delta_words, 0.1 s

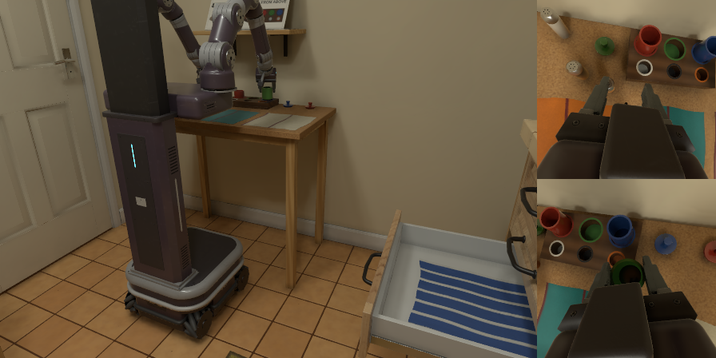R -10 287 1849, 5 77 64, 100 1 -8, 56. L -269 277 1914, 32 76 57, 88 -1 -48, 60. Base. Camera 1167, -1 38 92, 100 2 0

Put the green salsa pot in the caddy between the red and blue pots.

R left 28 away 20 ccw 4 close 6 L left 10 down 3 away 15 ccw 7 B500500500
